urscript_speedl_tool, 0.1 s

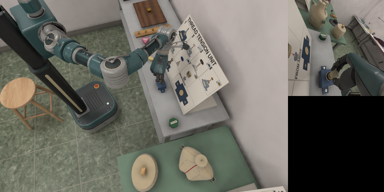R 55 801 511, 1 100 -1, -33 -1 -94, 14, tips 7 32 123, 25 59 125, 7 63 125, -10 43 55, -22 42 51. Base. Camera 1690, -4 89 45, 100 5 0

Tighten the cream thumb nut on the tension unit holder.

speedl(in_tool([-0.005, 0.003, 0.004, 0.00, 0.00, 0.00]), a=5)
rq_move(214)
set_thumb([0.000, 0.000, 0.000])
set_index([0.000, 0.000, 0.000])
set_middle([0.000, 0.000, 0.000])
set_ring([0.000, 0.000, 0.000])
set_little([0.000, 0.000, 0.000])
set_base([0.000, 0.000, 0.00])
